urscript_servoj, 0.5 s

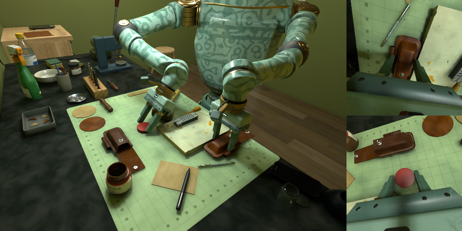R joints 89 49 -98 108 72 -108 -33, 571 -317 22, 44 -44 -78, -71 -70 0, 52. L joints 86 -14 -67 37 94 -110 -143, 614 -50 33, 0 0 -100, -70 -71 0, 52. Torso joints 206. Camera 1078 -140 421, -82 -13 -56, -17 98 3
servoj([1.5538, 0.8529, -1.7117, 1.8935, 1.2518, -1.8776, -0.5674]) # right
rq_move(136) # right
servoj([1.5069, -0.2371, -1.1726, 0.6401, 1.6343, -1.9267, -2.4887]) # left
rq_move(135) # left
set_torso([0.206])

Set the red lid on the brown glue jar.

servoj([1.6150, 0.8752, -1.6822, 1.9386, 1.3484, -1.9490, -0.5662]) # right
rq_move(159) # right
servoj([1.5397, -0.2237, -1.1471, 0.6872, 1.6869, -2.0090, -2.4253]) # left
